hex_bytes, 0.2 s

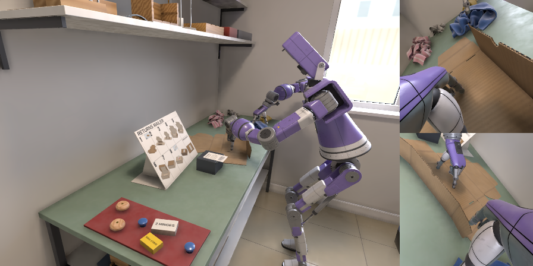R 453 501 1619, 8 100 2, -98 8 -20, 72, tips 15 -12 123, 15 105 124, 6 44 74, -10 40 66. L 233 596 1426, -1 100 2, -18 2 -98, 71, tips 15 13 122, 15 -101 125, 6 -44 75, -10 -40 66. Base. Camera 1410, 1 34 94, 100 -2 0

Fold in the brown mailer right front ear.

81081182D7FD8078634298008008008008008008008008008008008008008008008008008006B9800800800800800800800800800800800800800800800
